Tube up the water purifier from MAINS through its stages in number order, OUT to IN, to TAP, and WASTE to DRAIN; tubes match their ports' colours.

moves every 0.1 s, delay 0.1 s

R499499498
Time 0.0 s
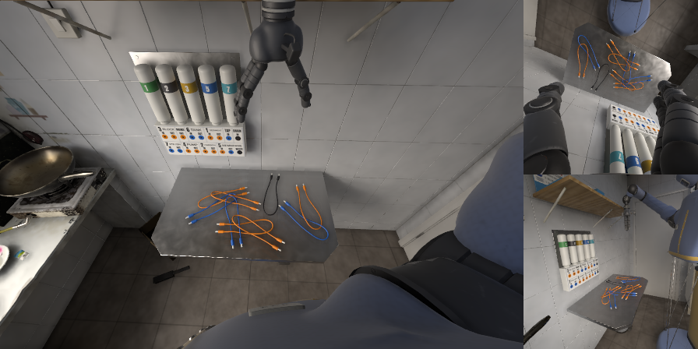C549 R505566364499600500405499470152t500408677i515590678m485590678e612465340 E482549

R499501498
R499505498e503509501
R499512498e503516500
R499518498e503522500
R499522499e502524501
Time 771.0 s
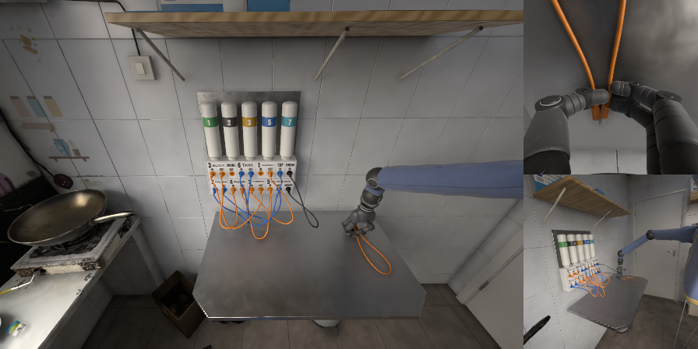C531 R617695423500600509400500501000t500486659i515508661m485508660e650553326 E507531

R499477498
R499474499
R499476499
R499485499
R499494500
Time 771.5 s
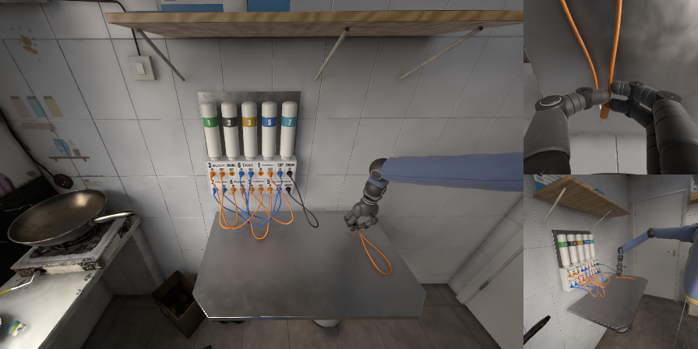C531 R617684423500600509400499501000t500486659i515508661m485508660e652547324 E507531

hold
hold
hold
R498483489e505490493
R497469478e513480483
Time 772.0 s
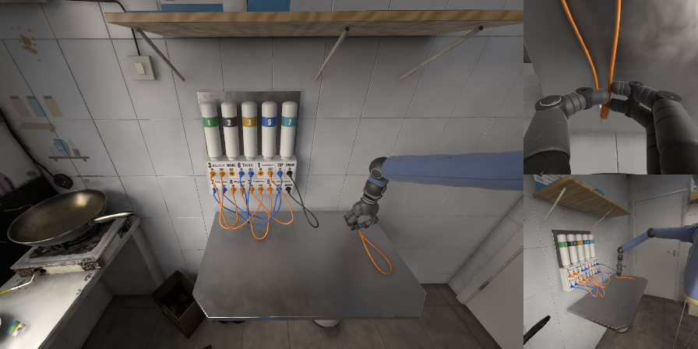C531 R617683422500600509400499501000t500486659i515508661m485508660e652547324 E507531

R493458465
R489456456500499500500
R483456451
R479460448499499501500e520482469
R476463446499499501500e518483470
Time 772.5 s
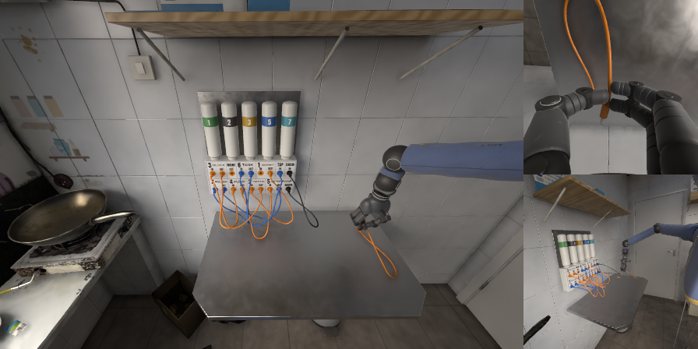C531 R611662402499599511400499500000t500486659i515508661m485508660e663534309 E507531

R475465446499499502500e517486470
R473466447499498502500e515489472
R469467449499498502500e512491476
R461469455499498502500e506488485
R453472461499498503500e498487496
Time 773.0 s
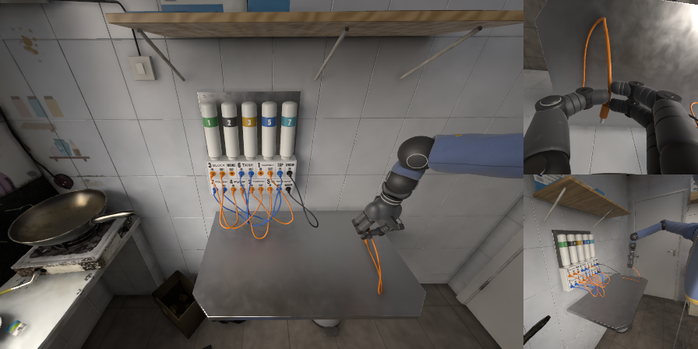C531 R597644375496599512400497497000t500486659i515508661m485508660e672526293 E507531

R445476470499498503500e490487509
R439479475499498502500e483486520
R437481479499498502500e477485526
R437482480499498502500e475485528
R437482480499498503500e472484528
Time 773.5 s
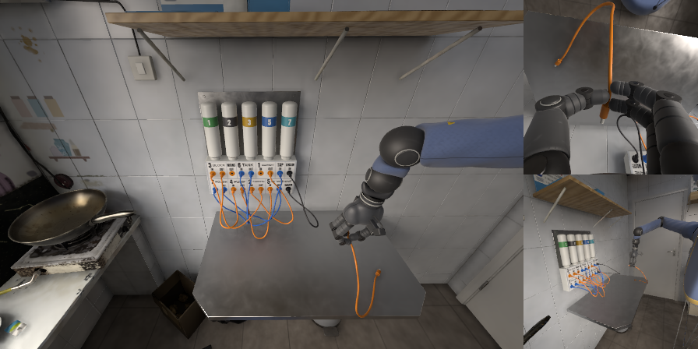C531 R567632361493599512400493494000t500486659i515508661m485508660e665517299 E507531

R437481481499498503500e470483528
R437482481499497503500e467484529
R435482483500497503500e463484530
R435483487500498503500e459485530
R434485492500498503500e455487531
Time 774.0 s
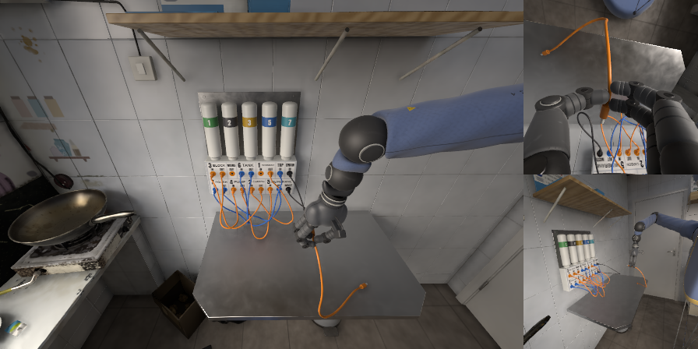C531 R534623352488599512401490490000t500486659i515508661m485508660e646506316 E507531

R433487498500498503500e452490532
R434488504500498503500e451493530
R434489507500498503500e450495528
R434490509501498503500e449496526
R435490513501498503500e450497523
